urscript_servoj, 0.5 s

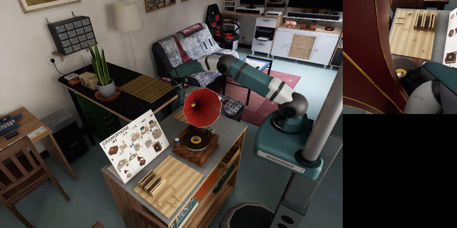R joints -1 62 54 91 -60, 577 -14 355, -63 -53 -56, 7 69 -72, 50, tips 16 14 124, 24 81 126, 6 78 126. Torso joints 925. Base. Camera -8 891 1107, 52 -60 -60, -79 -61 -7
servoj([-0.0150, 1.0861, 0.9454, 1.5953, -1.0385])
rq_move(122)
set_thumb([0.016, 0.014, 0.124])
set_index([0.024, 0.081, 0.126])
set_middle([0.006, 0.078, 0.126])
set_torso([0.925])
set_base([0.000, 0.000, 0.0000])

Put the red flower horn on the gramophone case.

servoj([-0.0113, 1.1384, 0.8848, 1.6418, -1.0671])
rq_move(161)
set_thumb([0.017, 0.051, 0.114])
set_index([0.023, 0.062, 0.123])
set_middle([0.005, 0.059, 0.120])
set_base([0.000, 0.000, 0.0004])
